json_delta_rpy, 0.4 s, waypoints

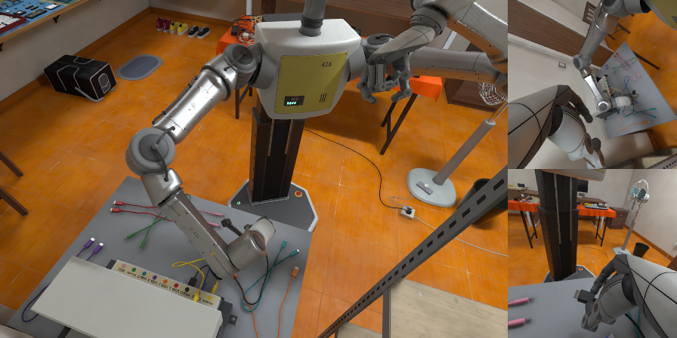R 446 -250 83, -37 -23 -90, -48 88 -2, 5, tips 17 36 122, 19 66 123, 7 48 68, -11 46 60. L 443 30 567, 50 0 -86, 13 99 8, 17, tips 16 -27 123, 17 -74 124, 7 -47 80, -11 -43 71. Base. Camera 879 -369 923, -63 17 -76, 21 98 4

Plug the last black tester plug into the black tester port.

{"right": {"position": {"x": 49.6, "y": -32.6, "z": 43.6}, "rotation": {"roll": -0.4, "pitch": 0.1, "yaw": 33.0}, "grip": 0.00, "thumb": {"thumb_x": 2.0, "thumb_y": 19.5, "thumb_z": -8.0}, "index": {"index_x": 3.7, "index_y": -18.9, "index_z": -9.9}, "middle": {"middle_x": 0.0, "middle_y": -0.5, "middle_z": 0.4}, "ring": {"ring_x": 0.0, "ring_y": -0.2, "ring_z": 0.2}}, "left": {"position": {"x": -1.4, "y": -0.3, "z": -0.5}, "grip": 0.18, "thumb": {"thumb_x": -0.1, "thumb_y": -0.2, "thumb_z": 0.0}, "index": {"index_x": -0.1, "index_y": -0.9, "index_z": 0.0}, "middle": {"middle_x": 0.0, "middle_y": 0.0, "middle_z": 0.1}, "ring": {"ring_x": -0.1, "ring_y": -0.3, "ring_z": -0.5}}}
